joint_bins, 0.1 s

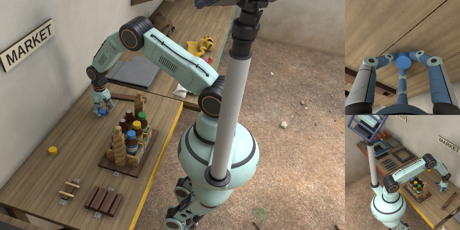R joints 14 60 81 2 35 -37, 551 -140 16, -1 0 -100, 93 36 -1, 31, tips 0 -22 148, 21 13 148, -21 12 148. Torso joints 315. Base. Camera -21 805 1041, 15 -71 -69, -96 -28 8

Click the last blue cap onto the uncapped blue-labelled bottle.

127 122 134 128 128 125 26 128 131 126 124 126 126 132 126 126 128 128 128 128
